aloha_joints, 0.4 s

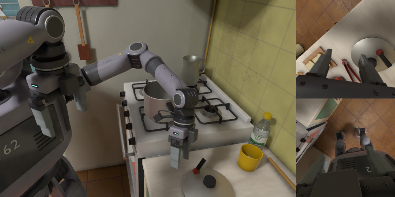R joints 134 1 -81 82 134 -102 90, 275 44 422, 0 0 -100, 0 -100 0, 94. L joints 118 47 -123 89 121 -64 21, 511 246 189, 11 -30 -95, 19 94 -28, 62. Torso joints 387. Camera 611 -207 708, -37 76 -53, 90 44 1
[2.055, 0.815, -2.152, 1.559, 2.113, -1.112, 0.370, 0.66, 2.340, 0.013, -1.416, 1.440, 2.331, -1.781, 1.573, 1.00, 0.387]

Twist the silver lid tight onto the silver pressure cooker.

[1.898, 0.590, -2.168, 1.145, 2.001, -1.194, 0.193, 0.66, 2.340, 0.013, -1.416, 1.439, 2.331, -1.782, 1.573, 1.00, 0.387]
